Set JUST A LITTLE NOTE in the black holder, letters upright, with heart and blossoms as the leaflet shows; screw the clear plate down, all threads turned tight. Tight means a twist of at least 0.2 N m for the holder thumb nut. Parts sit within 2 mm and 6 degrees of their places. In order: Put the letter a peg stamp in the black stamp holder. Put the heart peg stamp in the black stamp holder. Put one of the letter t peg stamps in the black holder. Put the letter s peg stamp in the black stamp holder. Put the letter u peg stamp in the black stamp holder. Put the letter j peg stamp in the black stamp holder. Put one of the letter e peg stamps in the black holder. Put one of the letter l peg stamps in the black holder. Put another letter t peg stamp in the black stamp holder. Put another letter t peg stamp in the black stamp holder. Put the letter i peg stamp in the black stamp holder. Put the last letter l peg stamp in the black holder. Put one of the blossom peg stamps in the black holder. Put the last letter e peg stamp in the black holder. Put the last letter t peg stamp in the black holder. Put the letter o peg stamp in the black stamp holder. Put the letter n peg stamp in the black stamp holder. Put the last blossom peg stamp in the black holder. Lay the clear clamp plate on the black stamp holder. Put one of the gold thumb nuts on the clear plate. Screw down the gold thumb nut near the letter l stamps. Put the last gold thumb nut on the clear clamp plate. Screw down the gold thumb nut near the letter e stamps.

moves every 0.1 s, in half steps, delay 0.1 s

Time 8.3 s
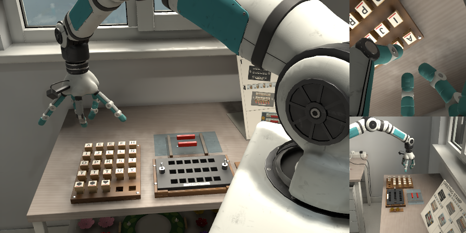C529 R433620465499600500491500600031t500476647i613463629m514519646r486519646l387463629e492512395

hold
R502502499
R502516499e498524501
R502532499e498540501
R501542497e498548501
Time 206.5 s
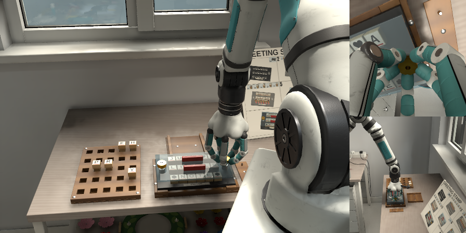C529 R535639441500600500535500406020t500482646i517495646m510515645r489515646l483494646e540488391

R501500497501474502500m501500500r500500499l499500500
R501500497500444500500t500499500r500501500
R499500498500412500500i501500500m501501500r500501500l499500500
R499500498500398500500t500498500i503499500m502502500r499502500l498499500
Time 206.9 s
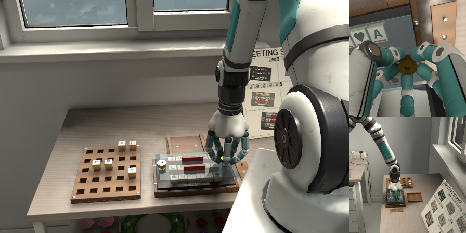C529 R535639441500600500557500418023t500480646i519494646m511516646r488516646l482494646e540488391

R502498499501396502500t500498499m502502499
R500498500501396502500
R500498500502396499500t500499500i501499500m501501500l498500500
R499498498502394499500t500498501i501499500m501501501r499501501l498500500
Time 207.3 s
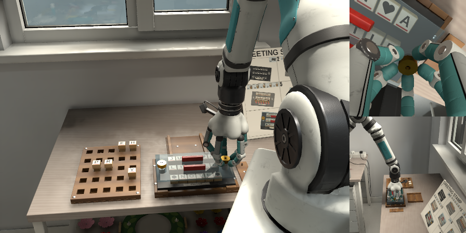C529 R535639441499600500598500481028t500478645i521494646m513518645r487518646l480493646e540488392

R501498497500394500500i501499500l498500500
R502498499500396500500r499501501
R502498499500396500500i501500500m501501501r500501500l499499500
R499498498500396500500r500501500
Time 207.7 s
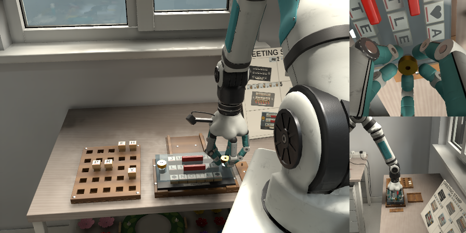C529 R535639441500600500587500549031t500477646i522493646m514519646r486519646l478493646e540488391

R499498498500396500500t500499500
R500498500500396500500
R502498499500396500500
R501498497500394500500
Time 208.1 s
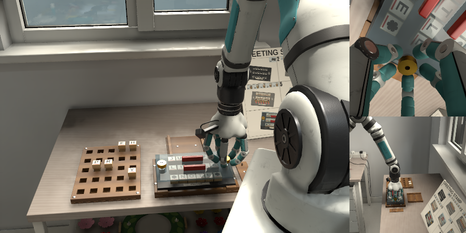C529 R534639441500600500518500598032t500476646i523493646m514520646r486519647l477492646e540488391

R501498497500394500500
R499498498500396500500
R500498500500396500500
R500498500500396500500
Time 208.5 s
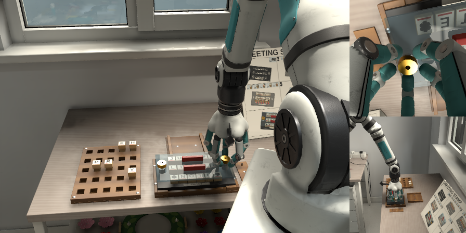C529 R535639441500600500442500582033t500476646i523493646m514520646r486520647l477492646e540488391

R501498497500396500500
R501498497500396500500
R499498498500394500500
R499498498500394500500
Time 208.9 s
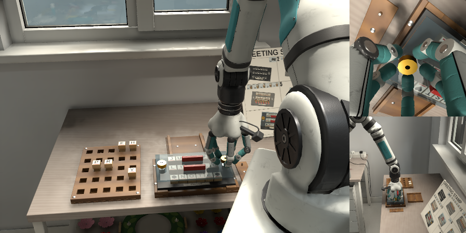C529 R535639441500600500401500517033t500476646i523493646m514520646r486520647l477492646e540488391

R501498497500396500500
R502498499500396500500
R502498499501396502500
R499498498501396502500
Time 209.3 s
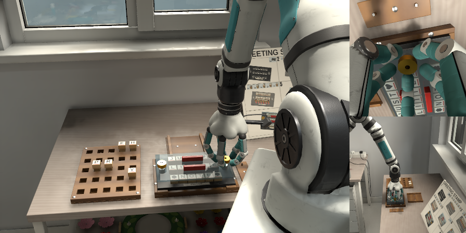C529 R535639441500600499419500441033t500476646i523493646m514520646r486520647l477492646e540488391

R499498498500396500500
R499498498502414499500
R501498497500456500500
R502498499500488500500
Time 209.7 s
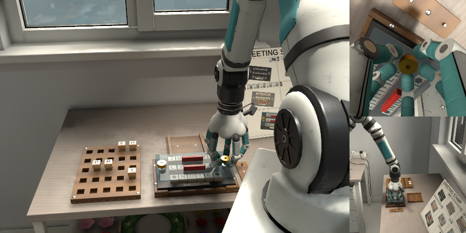C529 R534639441500600500473500404033t500476646i523493646m514520646r486520647l477492646e540487391

hold
hold
R499500498500506500500t500502500i498500500m498498500r502497500l502501500
R498500496500510500500t500504500i496501500m497496500r503496500l504502500
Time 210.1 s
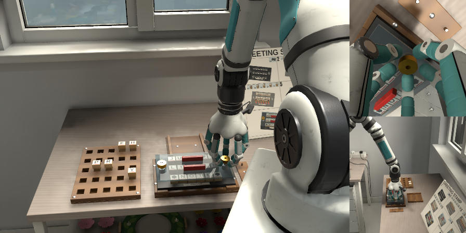C529 R535639441500600500485500401033t500476646i523493646m514520646r486520647l477492646e540487391

R498500496500516500500r503496500
R501498497500526500500t500504500i496501500m497496500r502497500l504502500
R502498499500556500500t500502499i497501499m498497498r502497498l503501499
R502498499500586500500t500504498i493503497m496494496r505493496l506502497
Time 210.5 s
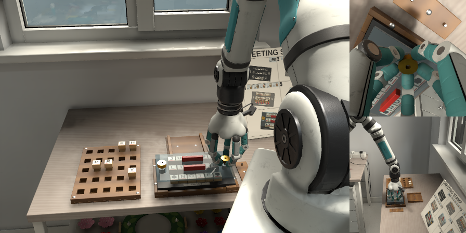C529 R534639441500600500475500403025t500479646i520493646m512517647r489516647l481494646e540488391

R499498498500602500500t500505497i493503495m495494495r505492495l507502495
R499498498502604499500i492504495m495493495r505492495l508502495
R499498498502604499500t500506498i491504495m494493496r506492495l509502496
R499496498500606500500t500506497i490505495m493493495r507491494l510502495
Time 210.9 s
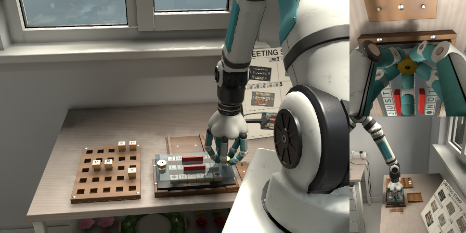C529 R534639441500600500422500438020t500481645i518493646m511514645r490514646l482495645e540488391

R501496497500606500500t500507496i489505494m493492495l511502495
R501498497500604500500
R501496497500604500500
R501496497500606500500l511502494
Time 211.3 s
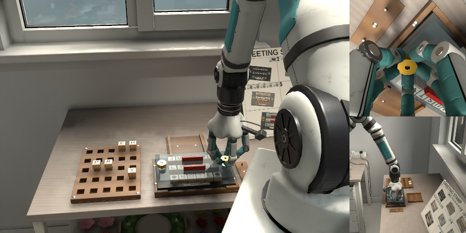C529 R534639441500600500402500521019t500482645i518493645m510514645r490514646l483495645e540488391

R501498497500606500500
R501498497500604500500
R499496498500604500500
R499496498500606500500
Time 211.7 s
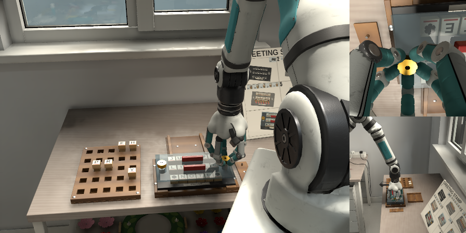C529 R535639441500600500447500585019t500482645i518493645m511514645r490514646l483495645e540488392

R499498498500606500500
R499498498500604500500
R499496498501604502500
R498496496501604502500
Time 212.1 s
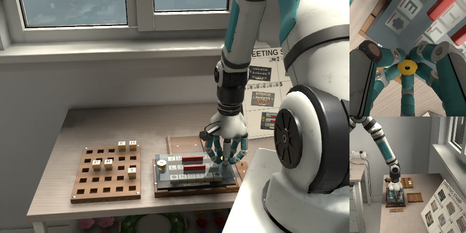C529 R535639441500600499523500597019t500482645i517493645m510514645r490514646l483495645e540488392

R499498498500606500500
R499498498500606500500
R499496498500604500500
R499496498500604500500
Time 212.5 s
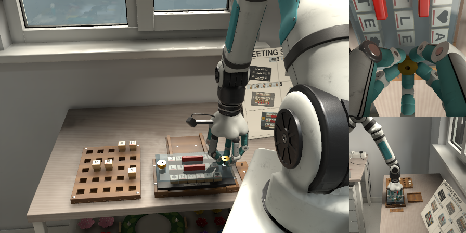C529 R535639441500600500585500552020t500482645i517493645m510514645r490514646l483495645e540488392

R499498498500606500500
R499498498500606500500t500506497i490505494l511500494
R499496498500604500500
R499498498500604500500
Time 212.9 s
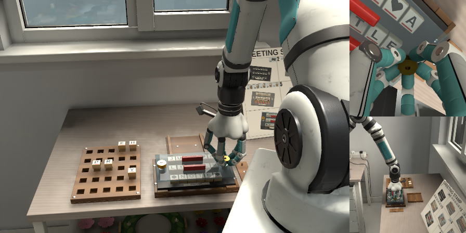C529 R535639441500600500597500476020t500482645i518493645m511514645r490514646l483495645e540488392

R499498498500604500500
R499496498502606499500
R499498498502586499500
R499498498500544500500
